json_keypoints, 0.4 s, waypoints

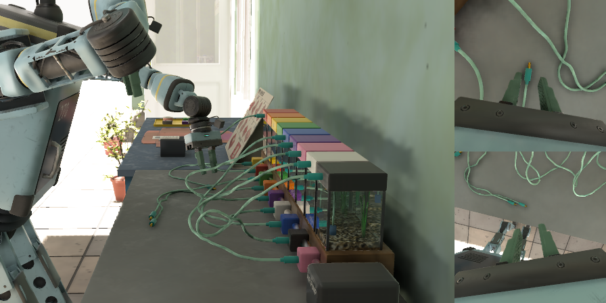R 286 -138 1172, 20 10 -97, 44 -90 0, 30. L 474 300 883, 17 -30 -94, -86 -51 1, 30. Base. Camera 420 -1527 1294, 6 98 -19, 100 -6 1
{"right": {"points": [261.9, -150.1, 1289.3, 274.6, -115.2, 1172.5, 296.9, -160.1, 1172.2]}, "left": {"points": [454.0, 336.3, 995.2, 452.8, 287.3, 882.8, 496.1, 312.7, 882.5]}, "base": [0.0, 0.0, 0.000]}

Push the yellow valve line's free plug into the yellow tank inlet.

{"right": {"points": [261.3, -150.4, 1290.4, 273.0, -115.7, 1173.4, 295.3, -160.6, 1173.0]}, "left": {"points": [454.4, 335.3, 991.1, 453.6, 286.7, 878.6, 496.7, 312.5, 878.3]}, "base": [0.1, 0.0, 0.000]}
